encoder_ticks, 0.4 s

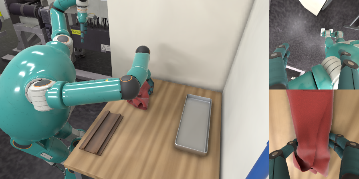R joints 120 40 -78 89 -83 89 -89, 513 -4 896, 1 0 -100, 96 -28 1, 73, tips 0 -47 145, 12 44 146, -12 43 146. L joints 104 128 -28 133 -30 113 -38, 197 328 1099, -11 -1 -99, 0 -100 1, 126, tips 0 75 145, 12 -74 147, -12 -74 147. Torso joints 383. Base. Camera 340 -891 1583, 12 79 -60, 99 -14 1
3409,2506,1166,3058,1107,3065,1038,73,0,-47,145,12,44,146,-12,43,146,3228,3505,1728,3566,1707,3332,1612,126,0,75,145,12,-74,147,-12,-74,147,383,0,0,2048

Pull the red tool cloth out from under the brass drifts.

3412,2505,1168,3055,1114,3070,1036,57,0,-19,141,12,21,144,-12,20,143,3228,3505,1728,3565,1706,3332,1611,126,0,75,145,12,-74,147,-12,-74,147,383,0,0,2048
